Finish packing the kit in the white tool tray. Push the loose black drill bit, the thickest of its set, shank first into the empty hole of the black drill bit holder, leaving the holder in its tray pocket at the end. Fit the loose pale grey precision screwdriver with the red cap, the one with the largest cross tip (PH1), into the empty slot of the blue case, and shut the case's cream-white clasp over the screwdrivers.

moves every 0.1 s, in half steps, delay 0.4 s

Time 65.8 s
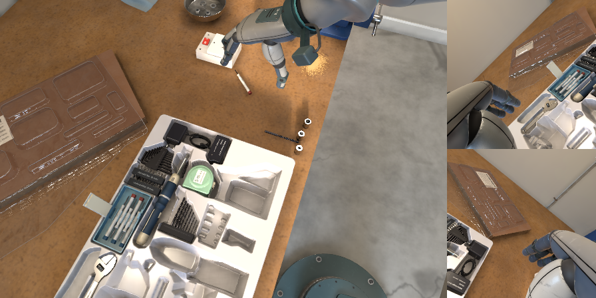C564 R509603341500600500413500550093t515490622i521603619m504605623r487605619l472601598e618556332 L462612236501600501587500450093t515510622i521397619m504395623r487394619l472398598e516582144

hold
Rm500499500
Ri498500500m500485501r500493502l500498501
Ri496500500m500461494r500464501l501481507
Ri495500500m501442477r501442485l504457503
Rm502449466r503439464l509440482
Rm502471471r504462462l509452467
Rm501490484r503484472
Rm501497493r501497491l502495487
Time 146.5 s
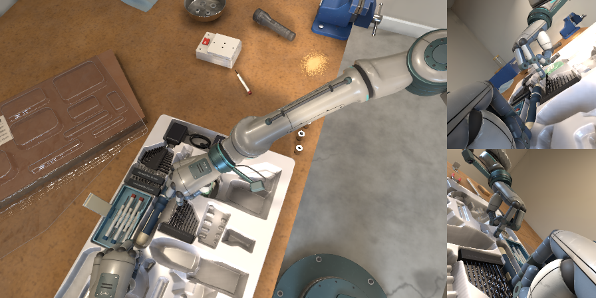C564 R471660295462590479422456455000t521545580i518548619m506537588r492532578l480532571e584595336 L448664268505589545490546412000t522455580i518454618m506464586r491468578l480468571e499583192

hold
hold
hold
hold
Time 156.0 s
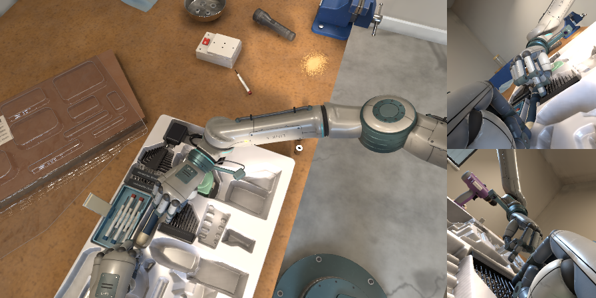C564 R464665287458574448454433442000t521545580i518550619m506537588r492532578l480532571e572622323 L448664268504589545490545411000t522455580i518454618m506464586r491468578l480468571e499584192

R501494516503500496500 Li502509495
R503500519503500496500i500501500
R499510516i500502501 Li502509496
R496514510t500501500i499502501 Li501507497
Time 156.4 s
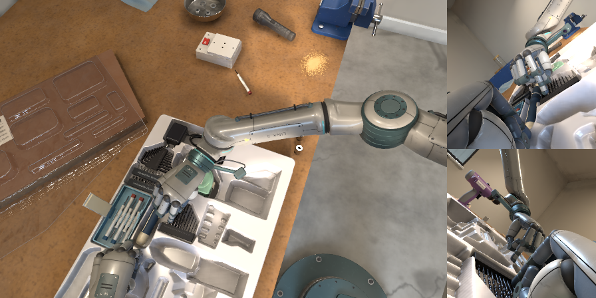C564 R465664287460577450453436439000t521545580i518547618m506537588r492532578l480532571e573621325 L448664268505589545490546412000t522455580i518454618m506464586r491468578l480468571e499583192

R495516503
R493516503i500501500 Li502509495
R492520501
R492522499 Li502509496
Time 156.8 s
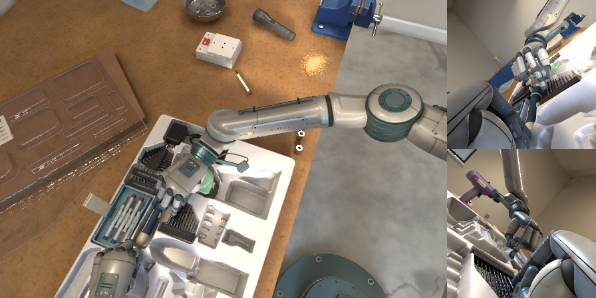C564 R466664291461579452451438438000t521545580i518549619m506537588r492532578l480532571e575619327 L448664268505589545490546412000t522455580i518454618m506464586r491468578l480468571e499583192

Ri499502501 Li501508497
Ri499503501 Li501508496
R492520499i500497499 Li502510495
Rt500499500i500497499 Li502510495
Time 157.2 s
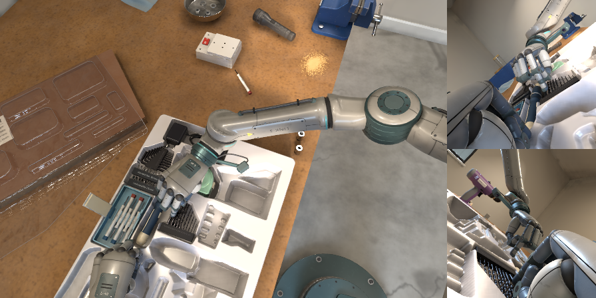C564 R466665291461578452452438439000t521545580i518551619m506537588r492532578l480532571e574620326 L448664268505589545490545412000t522455580i518453618m506464586r491468578l480468571e499583192

hold
R492510501i501494498
R493502503t499500500i500497499
R494496509503500496500i501496499
R498490516503500496500i500497499
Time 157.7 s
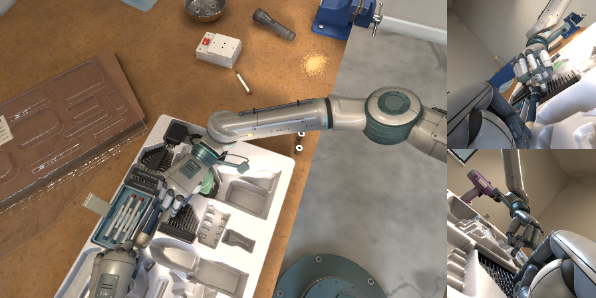C564 R466665291461578451452438439000t522545580i517552620m506537588r492532578l480532571e575620326 L448664268504589545490545412000t522455580i518453618m506464586r491468578l480468571e499584192

R498490524505500495500i500499499
R500498528505500493500i500501500
R498502528505500495500i500502501
R498502524505500497500
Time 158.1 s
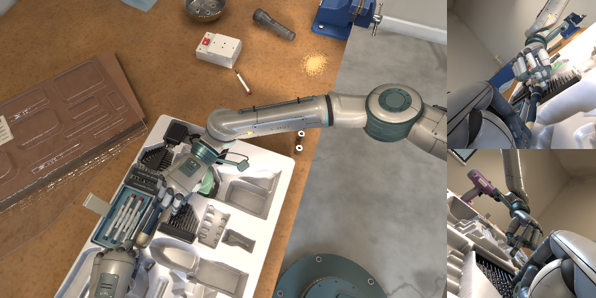C564 R467664292462579453451439438000t521545580i518548619m506537588r492532578l480532571e575619327 L448664268505589545490546412000t522455580i518454618m506464586r491468578l480468571e499583192

hold
R495506505
hold
hold
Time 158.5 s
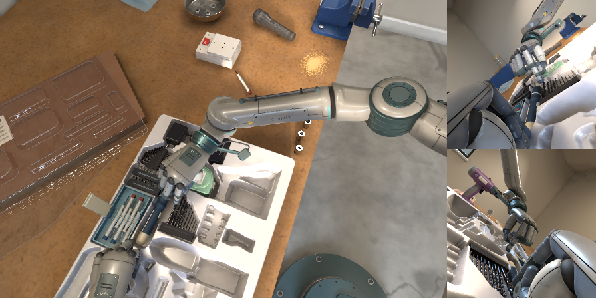C564 R468662298464582456449443435000t521545580i518549619m506537588r492532578l480532571e575615328 L448664268505589545490546412000t522455580i518454618m506464586r491468578l480468571e499583192

R498502512500496498500
R502500525500494498500
R503500533500492498500
R506504537502492498500
R507506533502492498500
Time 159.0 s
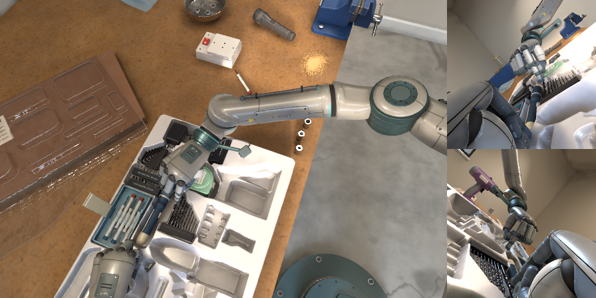C564 R468662299465583456449444435000t521545580i518550619m506537588r492532578l480532571e575615329 L448664268505589545490546412000t522455580i518454618m506464586r491468578l480468571e499583192

R504510529500492498500
R499514516
R497516508
R495514503
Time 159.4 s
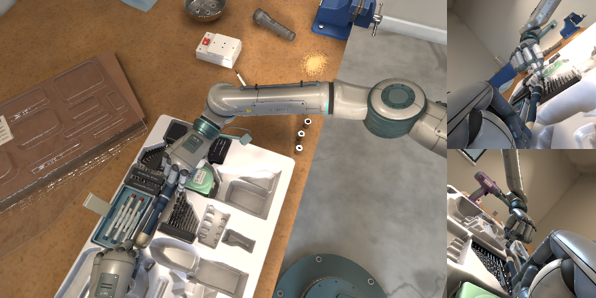C564 R470661305468583455452445432000t521545580i518550619m506537588r492532578l480532571e574615327 L448664268505589545490546412000t522455580i518454618m506464586r491468578l480468571e499583192

R493512503
hold
hold
R494506501
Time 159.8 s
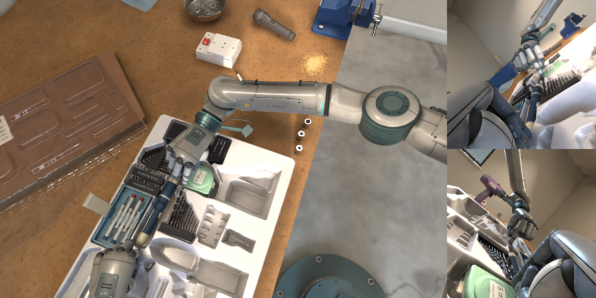C564 R472663309470584454454445430000t521545580i518550619m506537588r492532578l480532571e572617324 L448664268505589545490546412000t522455580i518454618m506464586r491468578l480468571e499583192

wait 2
R492504497
R493502495
R491504494
R491506494
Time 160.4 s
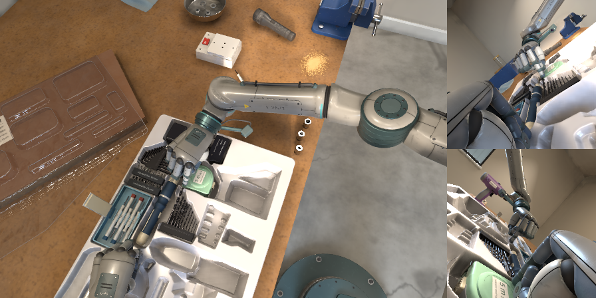C564 R472664309470584454454445430000t521545580i518550619m506537588r492532578l480532571e571617323 L448664268505589545490546412000t522455580i518454618m506464586r491468578l480468571e499583192

R491506493
R491506493
R491506494
Ri499503501
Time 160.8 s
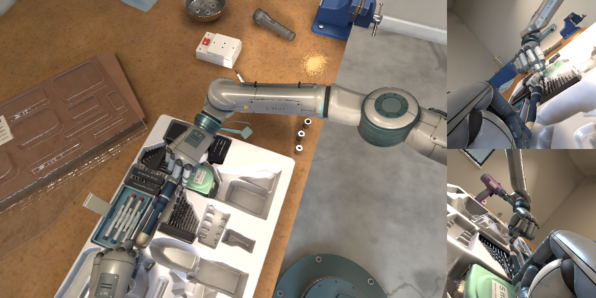C564 R471664308470584454454445430000t521545580i518550619m506537588r492532578l480532571e571617324 L448664268505589545490546412000t522455580i518454618m506464586r491468578l480468571e499583192

hold
Ri499504501
Ri499505501
R494504499493500503500
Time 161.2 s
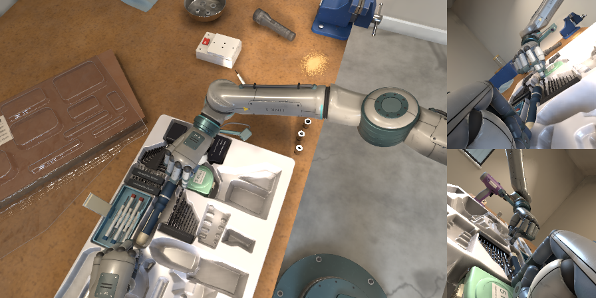C564 R471664307470584454454445430000t521545580i518547618m506537588r492532578l480532571e571617324 L448664268505589545490546412000t522455580i519454618m506464586r491468578l480468571e499583192

R494504499489500508500i499506502
R492504499487500508500
R491506494487500506500
R490506488i498507502
R490504486
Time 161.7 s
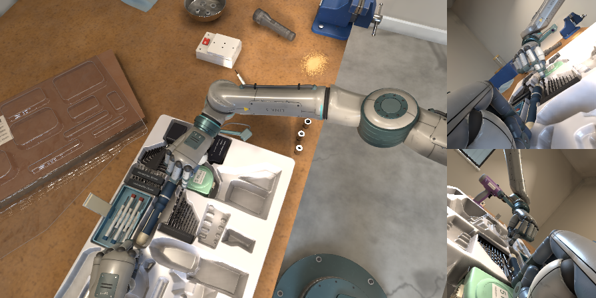C564 R471664307468582452455442432000t521545580i518547618m506537588r492532578l480532571e571618323 L448664268505589545490546412000t522455580i519454618m506464586r491468578l480468571e499583192

R490504488i498510503
Ri498512504
Ri497513504
Ri497514504
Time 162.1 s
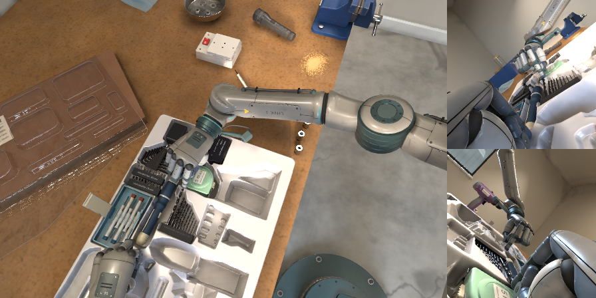C564 R471664306465577447458436436000t521545580i519545617m506537588r492532578l480532571e571621322 L448664268505589545490545412000t522455580i519455617m506464586r491468578l480468571e499583192

Ri497515504
R489502490i497516504
R487500490
R486500486i497517504
R486500484i496518505
Ri496519505 Li502508496
Ri496520505
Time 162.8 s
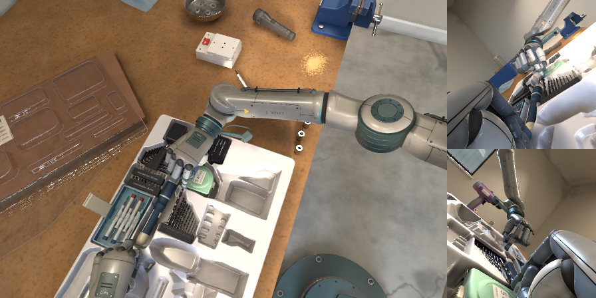C564 R471663306465577447457436436000t521545580i519545617m506537588r492532578l480532571e571620322 L448664268505589545490545411000t522455580i519455617m506464586r491468578l480468571e499583192

Ri496520505
Ri496521505
Ri496523505
R492506489i496518505
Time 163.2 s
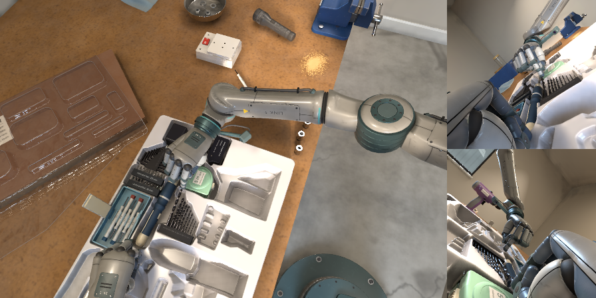C564 R470663306465577447457436436000t521545580i519545617m506537588r492532578l480532571e571620322 L448664268504589545490545411000t522455580i519456617m506464586r491468578l480468571e499583192

R494508489i497515505 L499536496
R495510491i497512505
R495510493i497512504 L499538496
R494510497i498511504
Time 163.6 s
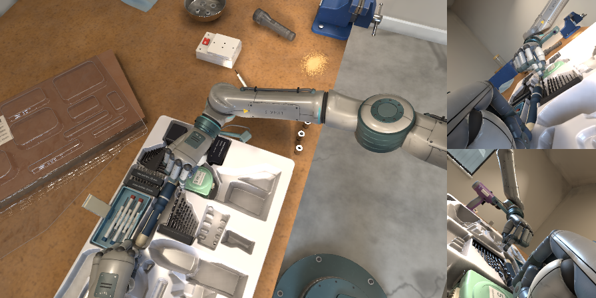C564 R470663306465577447457436436000t521545580i518548617m506537588r492532578l480532571e571620322 L448664268504589545490545411000t522455580i519457617m506464586r491468578l480468571e499583192

R494508499i498508503 L499540496
R494506501
R494504501i499505501 L501542496
Le498512514
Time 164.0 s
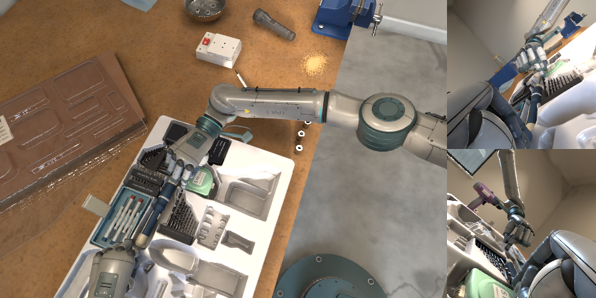C564 R471663306465577447458436436000t521545580i518548618m506537588r492532578l480532571e571620323 L448664268504589545490545411000t522455580i519457616m506464586r491468578l480468571e499583192

R492502499 L500544498
R492504497i499503501
R491504494i499502501 L500546498
Ri499501501
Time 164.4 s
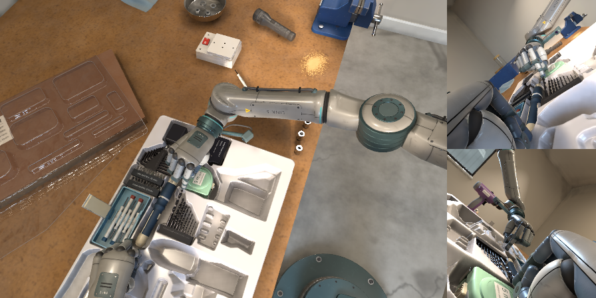C564 R471663307465577447458436436000t521545580i518550619m506537588r492532578l480532571e572621323 L448664268504589545490546412000t522455580i519457616m506464586r491468578l480468571e499584192

Ri500501501
Ri500501500 Li501504498
Ri500501500
Ri499503500
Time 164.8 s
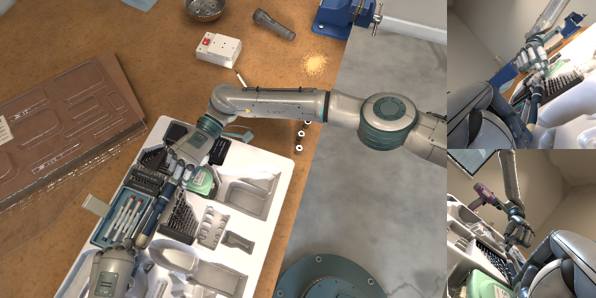C564 R471663306465577447458436436000t521545580i518548618m506537588r492532578l480532571e572620323 L448664269504589545490546412000t522455580i519458616m506464586r491468578l480468571e499583193

Ri499504501
Ri499506502 Li501504498
R490508498
R488508496i500501501
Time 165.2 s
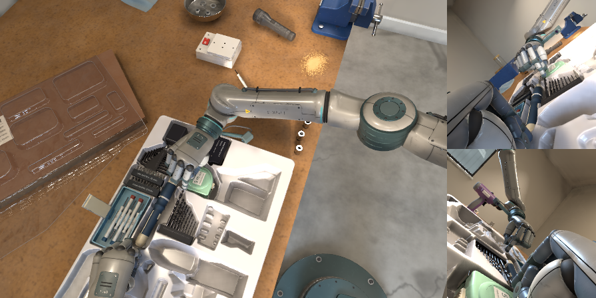C564 R471663305465577447458436436000t521545580i518546618m506537588r492532578l480532571e572620323 L448664268504589545490546412000t522455580i519458616m506464586r491468578l480468571e499583193

R489508494i500498500
R491508494i500497499
R491508494i500497499 Li501503498
R488510496500500500500i500499500
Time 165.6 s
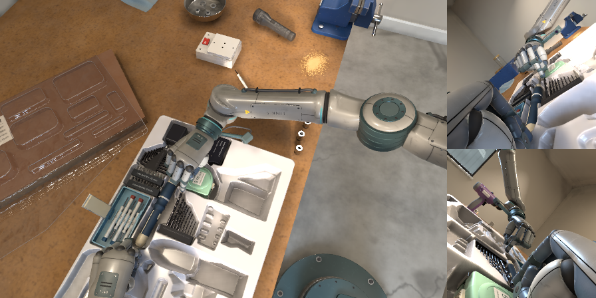C564 R471663305465577447458436436000t521545580i517552619m506537588r492532578l480532571e572620323 L448664268504589545490546412000t522455580i519458616m506464586r491468578l480468571e499583193

Ri500501500
Ri500499500 Li500506497
Li499505498
R494508501i500500499 Li500505498
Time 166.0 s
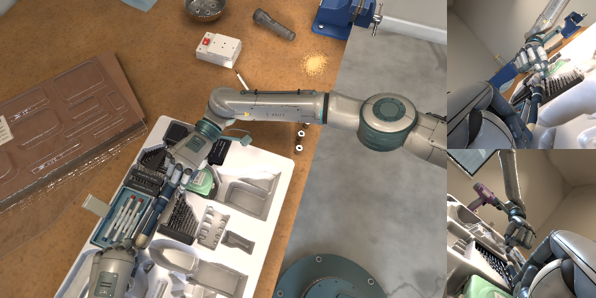C564 R470663303464577447458436436000t521545580i518550619m506537588r492532578l480532571e572620323 L447664268504589545490546412000t522455580i520457616m506464586r491468578l480468571e499583193

Ri500497498 Li502505498
Ri501496498
R493504507i500497499
R496502512i501495499
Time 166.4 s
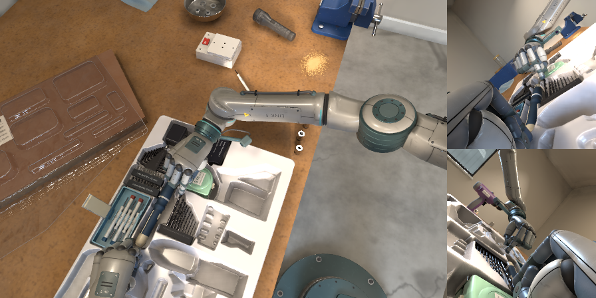C564 R470663303464577447458436436000t521545580i518550619m506537588r492532578l480532571e571621322 L448664268504589545490545411000t522455580i519458616m506464586r491468578l480468571e499583194

R499504520i501494498 Li501505498
R501506522i501494497 Li501504498
R499510520i501496498
R498514516i500502501
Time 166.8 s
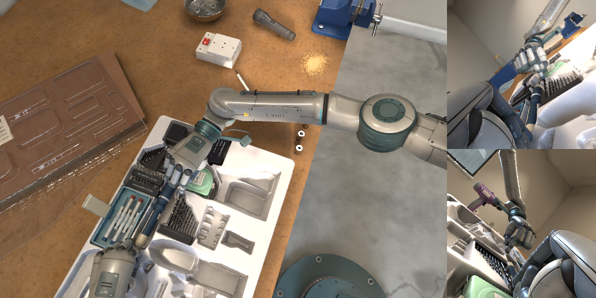C564 R470663303464577447458436436000t521545580i518549618m506537588r492532578l480532571e571620323 L448664268504589545490546412000t522455580i519458616m506464586r491468578l480468571e499583193

R495516507i499504502 Li500503498
R492512501i499504502 Li500502499
R488510496 Li499501499
R489508494i500502501
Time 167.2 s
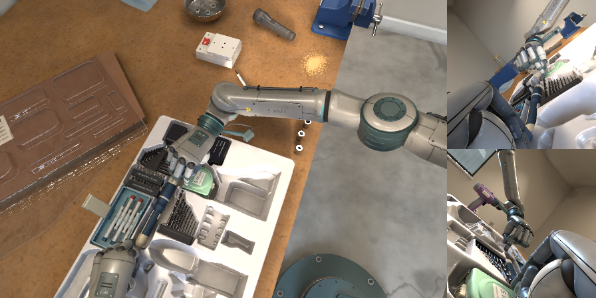C564 R472663307464577447458436436000t521545580i519543616m506537588r492532578l480532571e572620323 L448664268504589545490546412000t521456580i519458616m506464586r491468578l480468571e499583193

R489506492
R489506494i500502501
R487506494
R487506492i499503501 Li500502499
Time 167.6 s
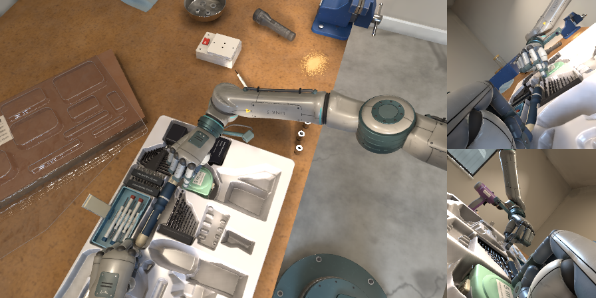C564 R472664307464577447458436436000t521545580i518548619m506537588r492532578l480532571e571621322 L448664268504589545490546412000t522455580i519458616m506464586r491468578l480468571e499583193

R487506490i499504501
R487506490i499506502 Li500502499
Li500503499
hold
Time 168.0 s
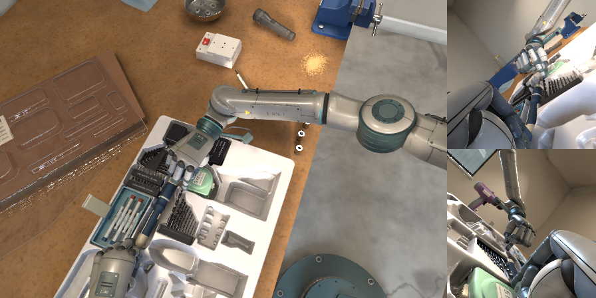C564 R471664305464577447458436436000t521545580i519546618m506537588r492532578l480532571e571621322 L448664268504589545490545412000t522455580i519458615m506464586r491468578l480468571e499583193

R489508494i498508503 Li501503499
Ri498509503
Ri498510503
Li500507496
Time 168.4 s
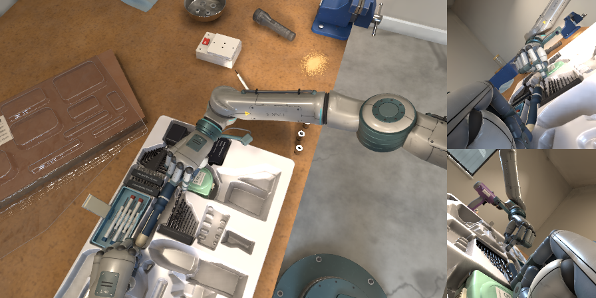C564 R471664305464577447458436436000t521545580i519544617m506537588r492532578l480532571e571621323 L448664269504589545490545411000t522455580i519458615m506464586r491468578l480468571e499583193

Ri500499500 Li498505497
R495504503i501496499 Li499505497
R493506505 Li501503498
Ri500498500
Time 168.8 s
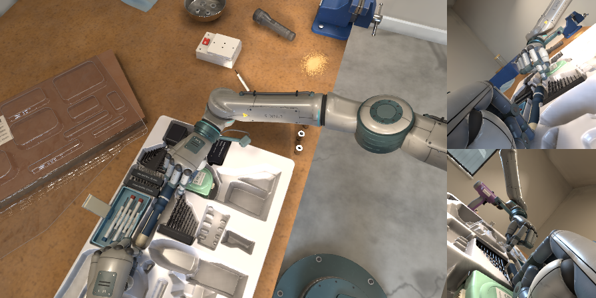C564 R470664304464577447458436436000t521545580i517553620m506537588r492532578l480532571e571621322 L447664269504589546490546412000t522455580i522457616m506464586r491468578l480468571e499583194

hold
hold
R491504494498502498500 Li501503499
R488502484498504498500 Li501504499
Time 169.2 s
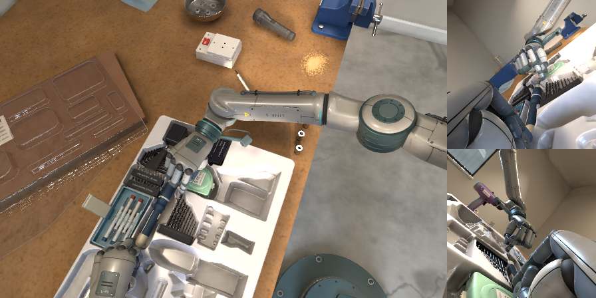C564 R471664304464577447458436436000t521545580i518550619m506537588r492532578l480532571e571621323 L448664269505589545490546412000t522455580i519459615m506464586r491468578l480468571e499583193

R484504473500506500500
R479506464500508500500 Li501504498
R479510466
R480514475
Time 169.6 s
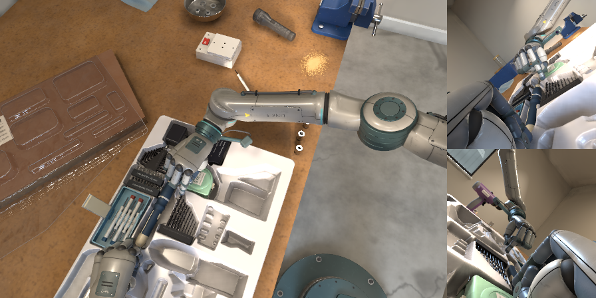C564 R470663302464576447457436437000t521545580i518550619m506537588r492532578l480532571e572620323 L448664269505589545490545412000t522455580i519459615m506464586r491468578l480468571e499583194

R484518483 Li501503498
R489518492
R492518501
R491518503
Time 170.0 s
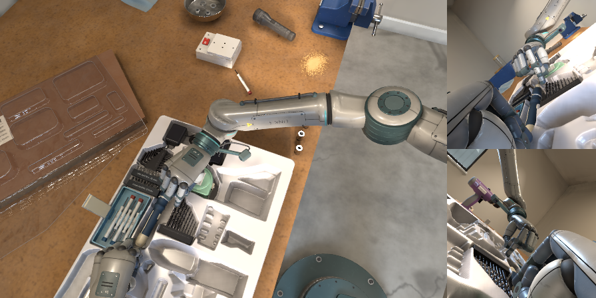C564 R468663295462576448455435438000t521545580i518550619m506537588r492532578l480532571e574619326 L448664269504589545490545412000t522455580i519459615m506464586r491468578l480468571e499583193

R494520501 Li501504498
R494524499
hold
Rt500498501
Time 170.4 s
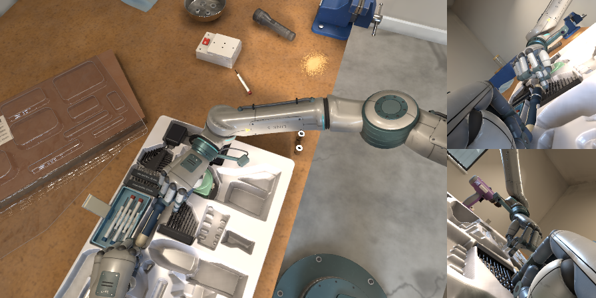C564 R467665293461576448455435438000t521546580i518550619m506537588r492532578l480532571e573620325 L448664269504589545490545411000t522455580i519459615m506464586r491468578l480468571e499583193

hold
hold
R492514501500500498500
R492506501501500496500t499497501
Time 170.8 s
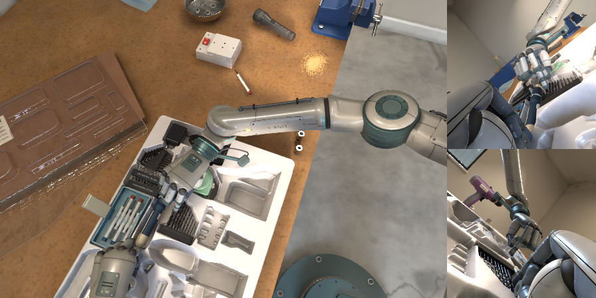C564 R467665293461577449455436438000t521546579i518550619m506537588r492532578l480532571e573620325 L448664268504589545490545412000t522455580i519458615m506464586r491468578l480468571e499583194

R492498501501500496500
R491492503502500498500t499498501
R491494505t499500500
R491502503t500501500
hold
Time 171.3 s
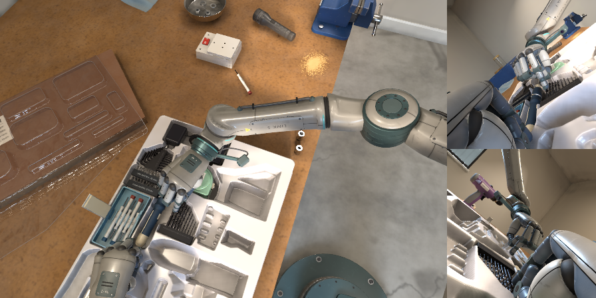C564 R467665293463578450454437437000t521545580i518550619m506537588r492532578l480532571e573620325 L448664269504589545490546412000t522455580i519459615m506464586r491468578l480468571e499583193

hold
hold
hold
R490508500
R488510500
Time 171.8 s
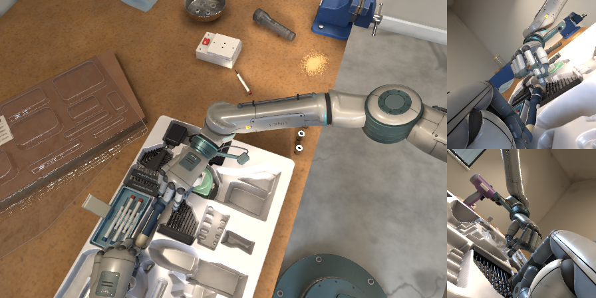C564 R467663293463579450454438436000t521545580i518550619m506537587r492532578l480532571e573618326 L448664269504589545490545412000t522455580i519459615m506464586r491468578l480468571e499583193

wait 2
Rt500502501
Rt508513508
hold
Rt509500513
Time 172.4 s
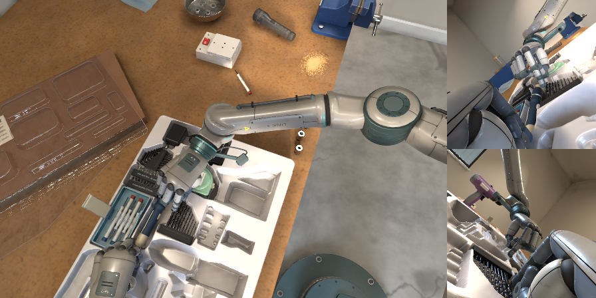C564 R467663293463578450454438436000t521545580i518550619m506537587r492532578l480532571e573618325 L448664269504589545490545412000t522455580i519459615m506464586r491468578l480468571e499583193

Rt510491515
Rt512487515
Rt513487513
Rt513485511
Rt513481510
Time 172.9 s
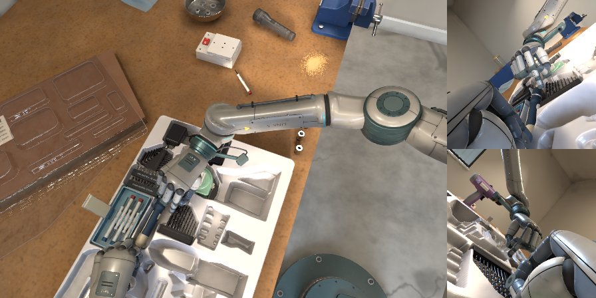C564 R467663293463579450454438436000t530552589i517555621m506537587r492532578l480532571e573618325 L448664269504589545490545412000t522455580i519459615m506464586r491468578l480468571e499583193

Rt512476508
Rt509472507
Rt509473504
Rt508479502
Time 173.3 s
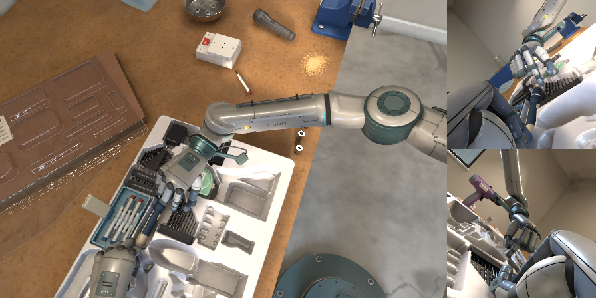C564 R467662293463578450454438437000t543540606i518550619m506537587r492532578l480532571e573618325 L448664269504589545490545412000t522455580i519459615m506464586r491468578l480468571e499583194

Rt507485501
Rt504506500
R496522501t501526494
Rt496533486
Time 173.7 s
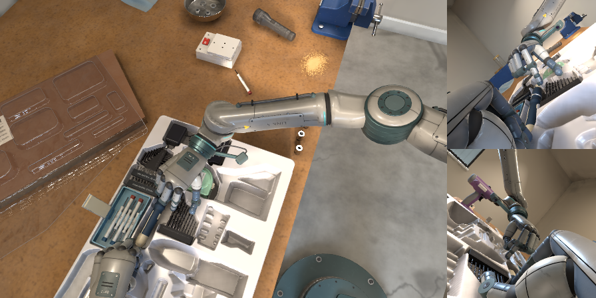C564 R466661293463579450453438437001t555527613i518550619m506537587r492532578l480532571e573617325 L448664268504589545490546412000t522455580i519458615m506464586r491468578l480468571e499583194

R492510501500500500500t492532481
Rt494519484
hold
hold
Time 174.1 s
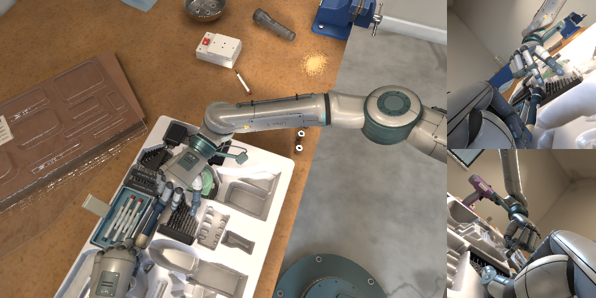C564 R467663293464579450453438436000t559536612i518550619m506537587r492532578l480532571e573618325 L448664269504589545490545412000t522455580i519459615m506464586r491468578l480468571e499583194

Rt501501498
Rt504501497
Rt504501497
Rt504501498
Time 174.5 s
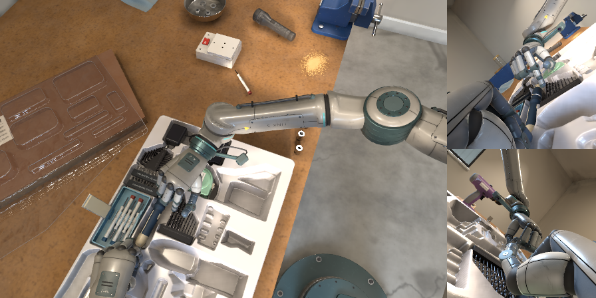C564 R467663293463579451454438436000t552567593i518550619m506537587r492532578l480532571e573618325 L448664269504589545490545412000t522455580i519459615m506464586r491468578l480468571e499583193

Rt503501498
R491508503t503501497
R491514503495500503500t503501497
R492518501491500505500t503501497
